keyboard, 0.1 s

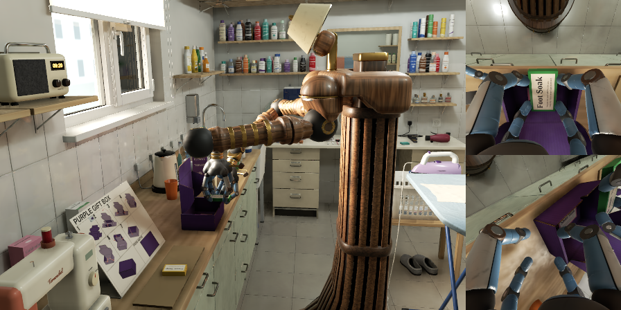R -92 687 1961, -37 75 -55, -89 -46 -3, 78, tips 0 -49 179, 51 0 179, 0 49 179, -49 0 179. L -81 622 1793, 0 100 -1, 58 -1 -82, 75, tips 0 48 178, 46 -4 178, 3 -46 178, -46 3 178. Base. Camera 1631, -1 23 97, 100 3 0

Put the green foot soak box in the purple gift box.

R> x1 L> a19 f4 w5 x15
